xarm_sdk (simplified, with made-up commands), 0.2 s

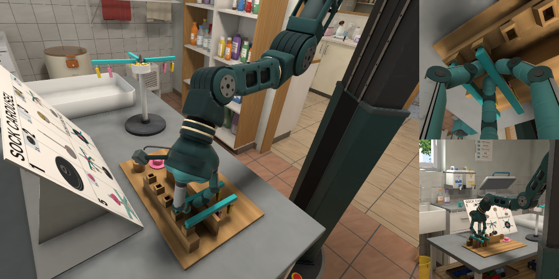R 403 387 77, 0 0 -100, -34 -94 0, 14, tips 0 -14 152, 16 9 152, -12 7 151. Base. Camera 378 701 449, -1 -83 -56, -99 -5 9
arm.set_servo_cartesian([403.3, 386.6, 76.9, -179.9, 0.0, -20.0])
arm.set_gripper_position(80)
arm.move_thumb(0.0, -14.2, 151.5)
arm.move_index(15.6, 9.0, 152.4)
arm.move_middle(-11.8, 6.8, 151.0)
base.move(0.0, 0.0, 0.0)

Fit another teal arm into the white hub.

arm.set_servo_cartesian([403.6, 384.8, 92.0, -179.8, -0.2, -20.0])
arm.set_gripper_position(0)
arm.move_thumb(0.0, -11.3, 150.2)
arm.move_index(9.3, 4.9, 149.2)
arm.move_middle(-8.4, 4.7, 149.2)
base.move(-0.2, 0.0, 0.0)
